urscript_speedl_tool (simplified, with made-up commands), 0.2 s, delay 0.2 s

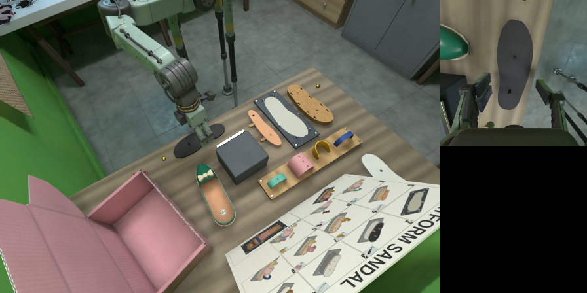R -137 600 384, 0 100 0, -61 0 79, 85. Base. Camera 1441, -9 88 47, 99 11 0

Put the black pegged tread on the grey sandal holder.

speedl(in_tool([0.002, 0.000, 0.038, 0.00, 0.00, 0.00]), a=5)
rq_move(75)
set_base([0.000, 0.000, 0.00])
